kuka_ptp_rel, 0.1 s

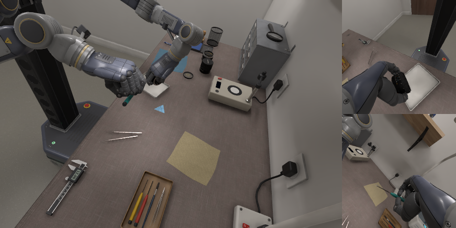R joints 77 72 -73 116 52 -54 19, 536 -284 243, 46 -4 -89, 86 27 44, 0, tips 18 35 107, 19 54 109, 7 45 64, -10 43 57, -22 42 52. L joints -2 74 -60 38 84 -106 -76, 507 11 87, -13 32 -94, 52 83 21, 55, tips 15 -12 124, 24 -82 125, 7 -83 125, -10 -42 56, -22 -42 51. Torso joints 540. Camera 685 -605 596, -8 65 -75, 94 30 16

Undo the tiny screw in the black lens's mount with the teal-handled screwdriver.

L: PTP_REL {A1 0.03, A2 -0.02, A3 0.02, A4 0.07, A5 -0.02, A6 -0.01, A7 0.02}
L: GRIP(40.4)
